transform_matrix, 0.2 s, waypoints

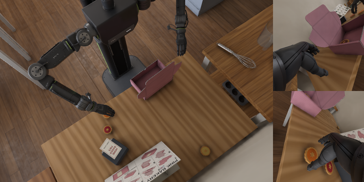R 393 -351 834, 11 -3 -99, 61 79 4, 81, tips 13 -9 104, 17 85 105, 3 88 105, -10 87 102, -24 87 86. L 367 272 911, 34 -25 -91, -73 54 -42, 66, tips 12 0 105, 18 -79 105, 3 -79 105, -10 -79 102, -23 -77 91. Base. Camera 877 -319 2122, -35 15 -93, 59 81 -9
right matrix: -0.783 0.612 0.106 0.393 0.613 0.790 -0.033 -0.351 -0.104 0.039 -0.994 0.834; gripper: 0.081; thumb: 0.013 -0.009 0.104; index: 0.017 0.085 0.105; middle: 0.003 0.088 0.105; ring: -0.010 0.087 0.102; little: -0.024 0.087 0.086
left matrix: -0.597 -0.727 0.340 0.367 -0.802 0.541 -0.254 0.272 0.001 -0.424 -0.906 0.911; gripper: 0.066; thumb: 0.012 0.000 0.105; index: 0.018 -0.079 0.105; middle: 0.003 -0.079 0.105; ring: -0.010 -0.079 0.102; little: -0.023 -0.077 0.091
base: 0.000 0.000 0.000

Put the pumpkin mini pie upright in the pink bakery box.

right matrix: -0.783 0.613 0.107 0.393 0.612 0.790 -0.039 -0.354 -0.108 0.035 -0.994 0.832; index: 0.017 0.087 0.105; ring: -0.010 0.088 0.102; little: -0.023 0.087 0.086
left matrix: -0.597 -0.727 0.339 0.367 -0.802 0.540 -0.254 0.272 0.002 -0.424 -0.906 0.911; index: 0.018 -0.080 0.106; little: -0.024 -0.080 0.090
